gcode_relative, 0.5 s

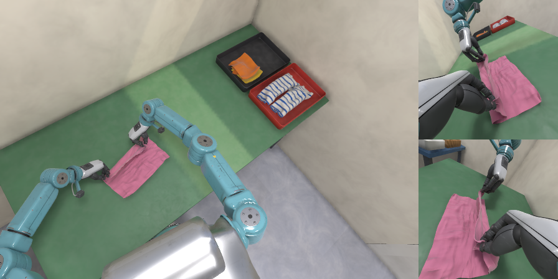R 570 -104 886, -23 -7 -97, 18 98 -12, 0, tips 14 37 125, 21 50 126, 4 50 126. L 508 103 884, -22 -10 -97, -48 88 2, 0, tips 15 -42 125, 21 -56 125, 4 -45 124. Base. Camera 124 -39 1939, 28 -30 -91, -51 -85 13

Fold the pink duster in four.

T1 G91 G1 X-29.5 Y-22.5 Z-8.2 A-0.4 B1.2 C3.3 S0.1
T2 G91 G1 X-43.4 Y-25.9 Z-7.3 A-0.1 B0.8 C3.4 S0.0
